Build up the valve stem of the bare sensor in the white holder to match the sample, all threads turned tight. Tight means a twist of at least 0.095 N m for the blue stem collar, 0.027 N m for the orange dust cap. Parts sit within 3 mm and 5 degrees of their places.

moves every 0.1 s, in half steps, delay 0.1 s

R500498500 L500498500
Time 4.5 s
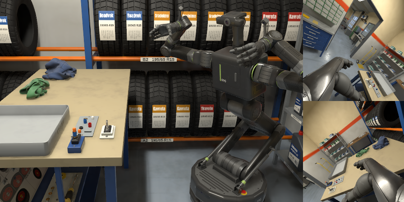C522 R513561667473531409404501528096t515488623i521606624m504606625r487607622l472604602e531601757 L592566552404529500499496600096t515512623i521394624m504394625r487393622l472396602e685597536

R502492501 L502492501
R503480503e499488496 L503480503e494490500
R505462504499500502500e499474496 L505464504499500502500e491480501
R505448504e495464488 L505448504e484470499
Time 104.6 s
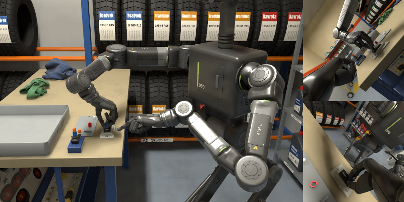C522 R455632517500600500592500540010t515532625i524555626m507558626r490541566l479539560e461573572 L483631484445582485583553483000t532422595i528394624m505460564r490462559l478463555e578630428

R500498500499540502500t500509498m500494499r500500497l500500498
R502500501500586500500t500508498i499500499m500495499l500500497e498506562
R501500503500616500500t501508498i499498499m499495498r500500497
R501500503500624500500t501508498i499497499m499494498r500500497l501500497e508500609
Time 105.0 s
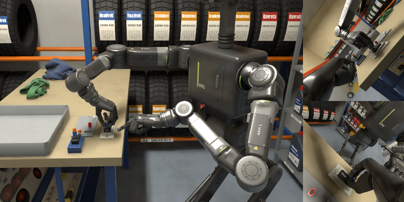C522 R455632516499600500599501514007t515534625i524554625m507558626r490541564l479539558e461574578 L483631484445582485583553483000t532422595i528394624m505460564r490462559l478463555e578630428

R501500503498624499500t501509497i499496498m499493497
R499500502497626501500t501510497r500500497l501501498e523488614
R499500502497622501500t501511497i499495499m500492497r500500497l500501498
R501498503497616501500i499495499l500500498
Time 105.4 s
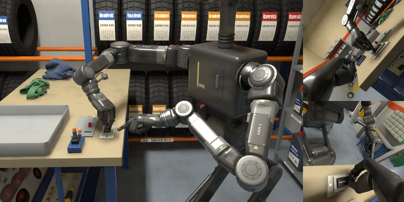C522 R455632517499600501575501434006t515535624i524554625m506557625r490540561l479539555e463573600 L483631484445582485583553483000t532422595i528394624m505460564r490462559l478463555e578630428

R501500503498602499500r500501497l500500498e526470565
R502500501498586499500m499491496l500501498
R502500501498574499500
R503500503499570502500
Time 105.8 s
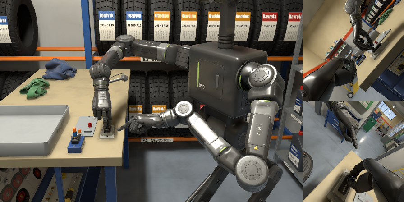C522 R455632517500600500512500401005t515535624i524554625m506558626r490541557l479540552e468568613 L483631484445582485583553483000t532422595i528394624m505460564r490462559l478463555e578630428

R503500503502570501500r499501499l500501499e505494510 Le502500501
R503502503502570501500e502518507
R501502503500570500500
R501502503499576502500
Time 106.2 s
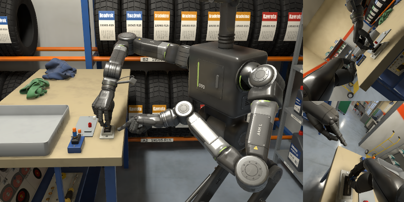C522 R455632516500600500464500407005t515536624i524554625m506558626r490542556l478542551e469567616 L483631484445582485583553483000t532422595i528394624m505460564r490462559l478463555e578630429

R501502503501588503500
R501502503502598501500
R501502503502610501500e468500413
R501502503502618501500
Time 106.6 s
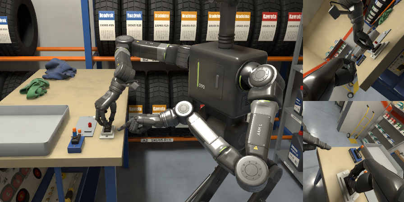C522 R455632516500600499418500442005t516536624i524554626m506557626r490542556l478542551e466569609 L483631484445582485583553483000t532422595i528394624m505460564r490462559l478463555e578630429

R501502503502624501500e474502375
R503502503502626501500e482500375 L502500501
R503500503504626501500e495466375
R503500503504626499500e509430381 Le500498500
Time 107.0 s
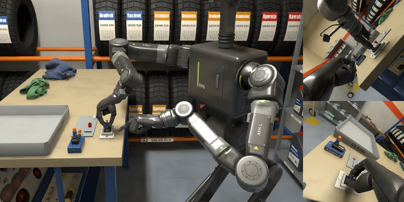C522 R455633516500600498402501522005t516535625i524554626m506557625r490542556l478542551e461569586 L483632484445582485583553483000t532422595i528394624m505460564r490462559l478463555e578630429

R503500503503624499500e520420393 Le502498501
R503500503502620501500t501510497r500501500e523442411
R504498501502580501500t503511496i499497498
R504498501500536500500e507490479
